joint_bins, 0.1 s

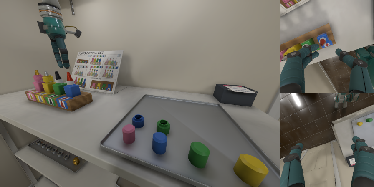R joints -15 141 45 87 -44 97 117, 398 -317 367, 0 0 -100, 0 100 0, 126, tips 0 -75 146, 12 74 147, -12 74 147. L joints 66 125 -63 108 -65 80 -94, 296 541 189, 1 0 -100, -12 -99 0, 44, tips 0 31 146, 12 -30 147, -12 -30 147. Torso joints 473. Base. Head 39 20. Camera 180 59 206, 73 59 -34, 63 -78 0

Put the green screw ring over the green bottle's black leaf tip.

128 128 128 128 128 128 128 255 128 128 128 128 128 128 128 128 128 128 122 136 138 124 130 151 88 128 128 128 128 128 128 128 128 128 128 128 128 128 128 128
